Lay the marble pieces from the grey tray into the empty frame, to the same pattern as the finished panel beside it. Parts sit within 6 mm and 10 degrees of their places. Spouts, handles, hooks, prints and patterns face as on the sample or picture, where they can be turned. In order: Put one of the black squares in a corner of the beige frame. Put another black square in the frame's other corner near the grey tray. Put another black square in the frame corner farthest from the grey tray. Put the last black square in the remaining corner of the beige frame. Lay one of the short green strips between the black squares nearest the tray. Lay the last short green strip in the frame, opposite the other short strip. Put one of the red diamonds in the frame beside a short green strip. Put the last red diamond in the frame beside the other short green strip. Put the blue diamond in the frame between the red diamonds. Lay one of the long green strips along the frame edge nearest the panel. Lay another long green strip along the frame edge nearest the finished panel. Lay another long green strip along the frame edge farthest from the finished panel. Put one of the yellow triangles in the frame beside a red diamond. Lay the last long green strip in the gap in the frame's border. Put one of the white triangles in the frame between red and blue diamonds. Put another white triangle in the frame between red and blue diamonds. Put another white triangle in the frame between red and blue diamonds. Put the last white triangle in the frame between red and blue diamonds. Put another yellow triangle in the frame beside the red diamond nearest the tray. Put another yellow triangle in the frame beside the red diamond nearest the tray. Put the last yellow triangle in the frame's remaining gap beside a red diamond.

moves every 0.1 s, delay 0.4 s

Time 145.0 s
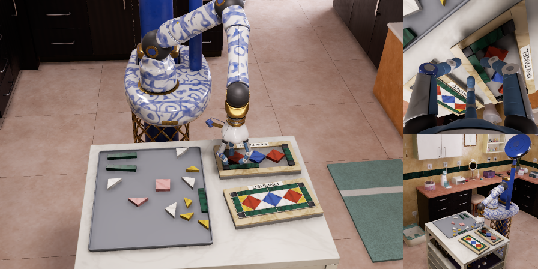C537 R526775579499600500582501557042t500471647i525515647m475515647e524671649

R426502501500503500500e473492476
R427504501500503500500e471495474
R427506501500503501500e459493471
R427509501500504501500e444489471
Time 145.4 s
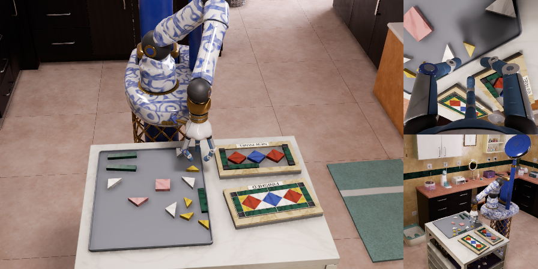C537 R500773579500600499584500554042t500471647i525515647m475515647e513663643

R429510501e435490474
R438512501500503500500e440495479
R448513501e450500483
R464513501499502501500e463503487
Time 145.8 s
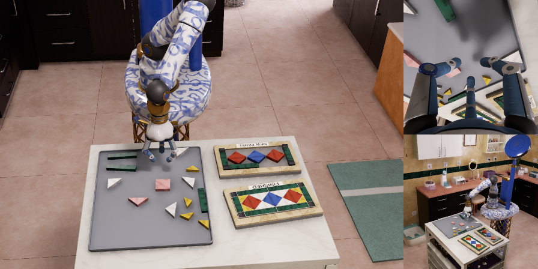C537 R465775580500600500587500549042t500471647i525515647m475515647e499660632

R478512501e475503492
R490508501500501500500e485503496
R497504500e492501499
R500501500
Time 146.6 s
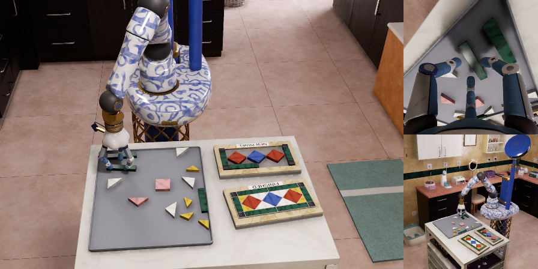C537 R433784581500600500589500545042t500471647i525515647m475515647e466659620

R500507500e494502497
R500513501e489504495
R499512500e490504495
R500507500e493502498
Re496500499
hold
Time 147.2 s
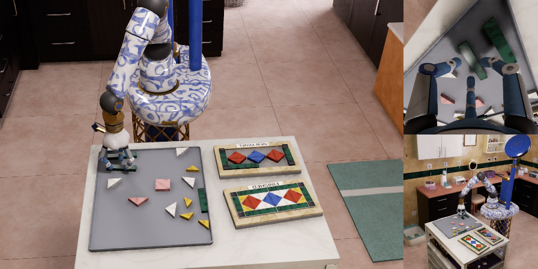C537 R433785581500600500589500545042t500471647i525515647m475515647e465659619

R500500500
hold
Rt500503500i497498500m503498500
Rt500505500i495497500m505497500
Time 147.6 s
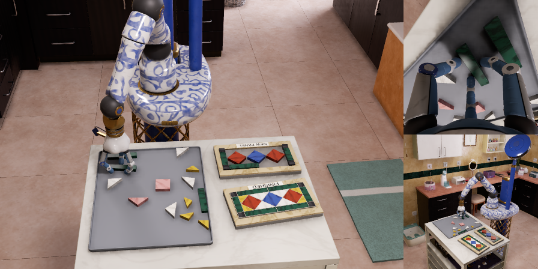C537 R433789581500600500589500545042t500471647i525515647m475515647e462660618

Rt500505500
Rt500505500i495497500m505497500
Rt500505500i495497500m505497500
Rt500501499i498499499m501499499
Rt500503498i494497497m505497497
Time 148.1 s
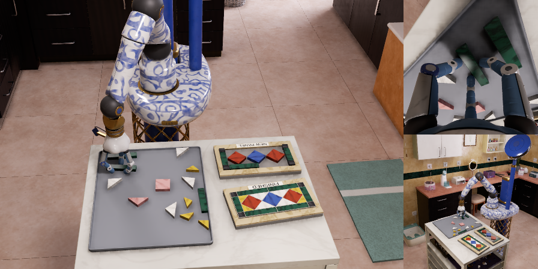C537 R433789581500600500589500545036t500474647i522513647m478513647e462660618

hold
Rt500504499i494496497m505498498
hold
hold
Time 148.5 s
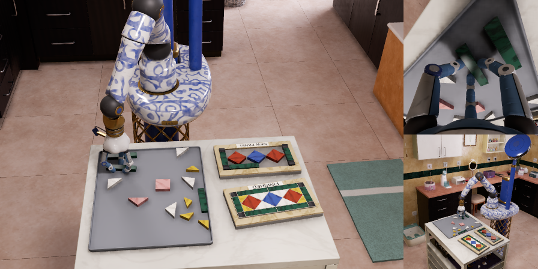C537 R433789581500600500589500545029t500478646i520511647m481511647e462660618

R500496500m504500499
R500492500500501500500e499495506
R503488500m504501499e498492510
R507486500500500500500
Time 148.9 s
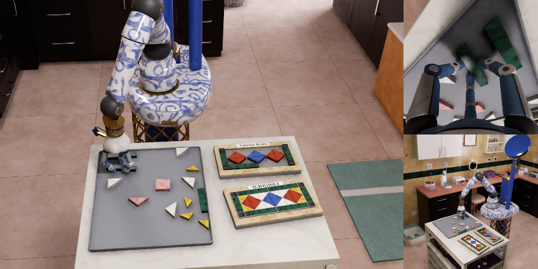C537 R433789581500600500589500545026t500479646i519511646m482509645e462660618

R516486500
R525488500500499500500
R536491501500498500500m504498499
R546494501500498500500
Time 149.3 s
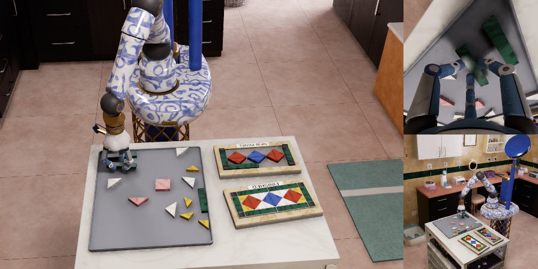C537 R433785581500600500590500544026t500479646i519511646m482509645e461658620

R555497500500498500500
R561499501500498500500
R564500501500497500500e533500509
R564500502e534502509
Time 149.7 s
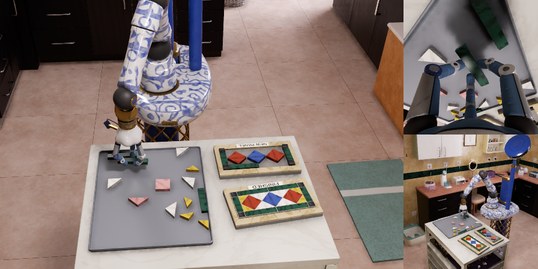C537 R446781581500600499589500546026t500479646i520511646m483509646e467654625

R564500501500498499500e531504509
R564499501500497499500
R564499501m504501499
R564499501500497500500
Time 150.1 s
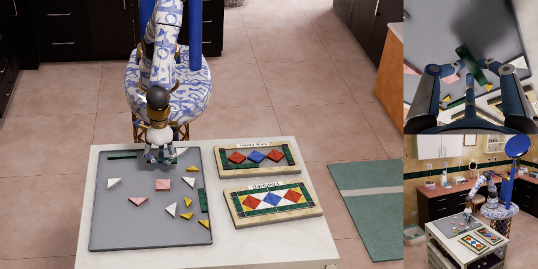C537 R468780581499600499587501548026t500479646i520511646m483508646e479653629

R563500501
R563500501500497499500e529512507
R564500501e530515507
R564500501500497499500e529517506
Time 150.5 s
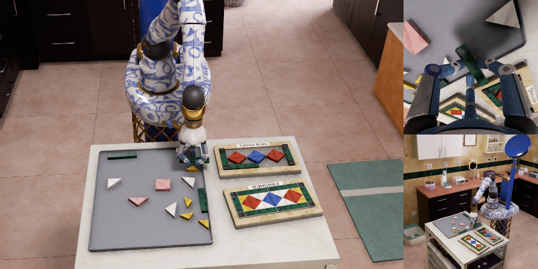C537 R496780581499600499586501551026t500479646i520511646m483508646e492655634

R564500501m503499499
R562500501500498499500
R557501501500498499500
R550501501500498499500
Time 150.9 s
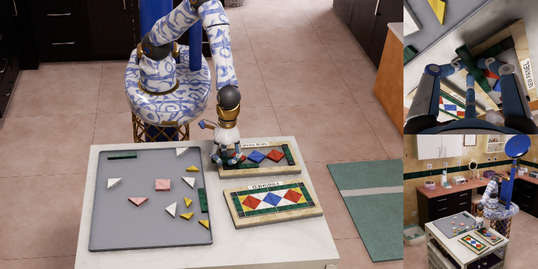C537 R526780582499600499584501555026t500480646i520511646m483509646e505661637

R540502501500498499500
R531502501e515516502
R520502500500499499500
R511501499
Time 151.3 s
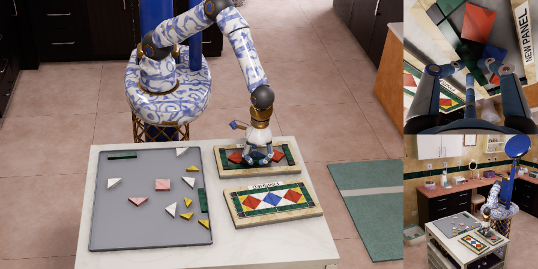C537 R549780582499600500582501557026t500480646i520511646m483508646e516669638

hold
hold
hold
hold
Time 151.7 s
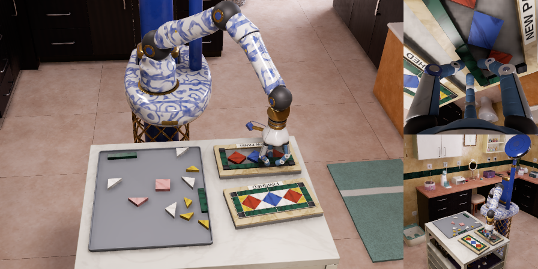C537 R564781582500600500581500559026t500480646i520511646m483508646e523676639

Rm504500499
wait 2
R500502501500499499500
R500504501501498499500
R500505501
R500505500
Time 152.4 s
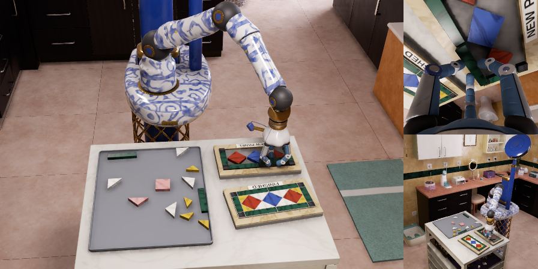C537 R564781582500600500581500559026t500480646i520511646m483508646e523677638

R500503500
R500501500
hold
hold
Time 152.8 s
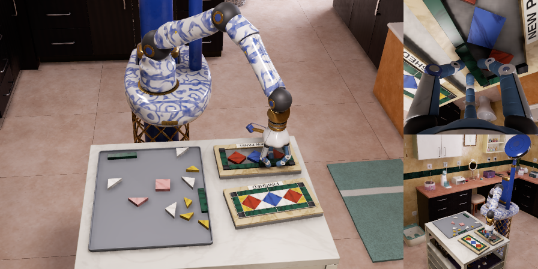C537 R564783582501600501580499560026t500480646i520511646m483508646e523677637

Ri495497499m503501499
Rt500501500i498499500m501500500
Rt500499500i501500500m499500500
Rt500498500i501500499m498500500
Rt500497500i501501499m498501500
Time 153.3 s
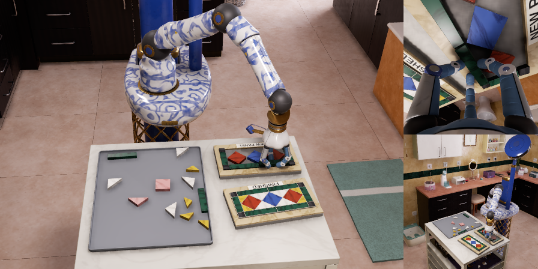C537 R564784582501600501580499560026t500480646i520511646m483508646e523678637

Ri501501500
Rm497503500
Rt500499500
hold
